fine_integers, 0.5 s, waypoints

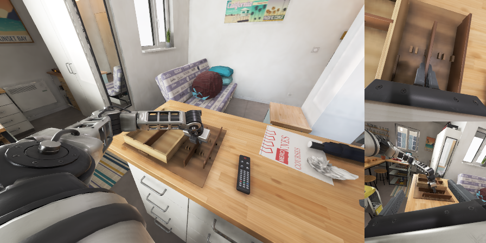R 417 -98 284, -12 99 -7, 90 14 42, 110. L 514 305 31, 46 10 -88, 21 -98 1, 5. Base. Camera 106 59 472, 62 55 -56, 67 -75 0
41739,-9753,28407,-8997,-16161,-13962,11000,51377,30530,3134,-29877,-3257,-7401,535,0,0,0

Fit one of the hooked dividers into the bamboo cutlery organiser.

41778,-9736,28394,-8996,-16162,-13963,11000,51018,31867,11050,-29895,-3286,-7368,43,7,0,1
